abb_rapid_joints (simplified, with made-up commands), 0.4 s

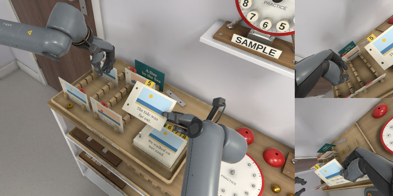R joints 28 45 -22 97 90 -66 80, 607 -117 178, -19 96 -20, 66 -2 -75, 0, tips 16 39 123, 24 53 125, 6 52 123, -13 42 57. L joints 61 62 -59 119 54 -84 75, 576 134 224, -13 -1 -99, -98 -12 13, 12, tips 17 -32 123, 25 -61 125, 6 -61 124, -13 -41 66. Torso joints 639. Base. Camera 252 -340 727, 50 43 -75, 67 -74 2
T_ROB_R: MoveAbsJ [28.1,45.2,-21.6,96.5,89.8,-65.6,80.5], v10, fine, tool0;
T_ROB_R: g_MoveTo 0.0;
T_ROB_R: Set_thumb [16.4,39.5,122.6];
T_ROB_R: Set_index [24.0,53.0,125.2];
T_ROB_R: Set_middle [5.6,52.1,123.5];
T_ROB_R: Set_ring [-13.5,42.3,57.1];
T_ROB_L: MoveAbsJ [60.6,61.6,-58.9,119.0,54.3,-84.4,75.4], v10, fine, tool0;
T_ROB_L: g_MoveTo 11.9;
T_ROB_L: Set_thumb [16.8,-32.5,123.2];
T_ROB_L: Set_index [24.8,-60.9,124.6];
T_ROB_L: Set_middle [5.6,-61.0,124.3];
T_ROB_L: Set_ring [-13.1,-40.5,66.3];
Set_torso [638.8];
Set_base [0.0,0.0,0.0];

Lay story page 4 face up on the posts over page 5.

T_ROB_R: MoveAbsJ [33.3,47.6,-23.6,89.6,94.5,-77.9,88.7], v100, fine, tool0;
T_ROB_R: Set_thumb [20.9,68.1,108.2];
T_ROB_R: Set_index [22.1,34.2,116.3];
T_ROB_R: Set_middle [5.6,39.3,116.3];
T_ROB_R: Set_ring [-13.3,41.5,57.8];
T_ROB_L: MoveAbsJ [43.6,77.8,-60.2,135.4,31.4,-72.5,83.9], v300, fine, tool0;
T_ROB_L: Set_thumb [16.9,-31.8,123.3];
T_ROB_L: Set_index [24.3,-61.0,124.5];
T_ROB_L: Set_middle [5.6,-60.4,124.3];
T_ROB_L: Set_ring [-13.3,-40.5,66.5];
